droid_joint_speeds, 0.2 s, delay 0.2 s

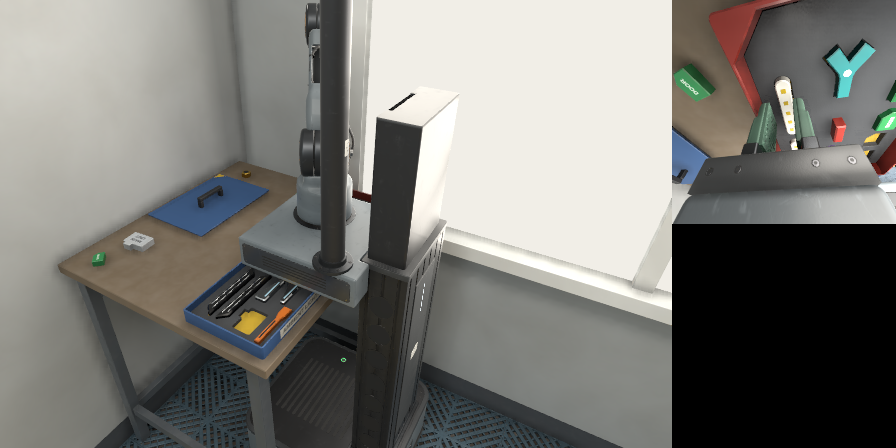R joints 60 32 139 2 8 -151, 204 -243 880, 0 0 -100, -100 0 0, 24. Torso joints 587. Base. Camera -450 857 1606, 41 -73 -55, -87 -49 1

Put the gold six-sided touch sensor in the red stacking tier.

[-0.50, 0.18, -0.52, -0.05, 0.33, 0.96, 0.49, 0.000, 0.000, 0.000, 0.00]
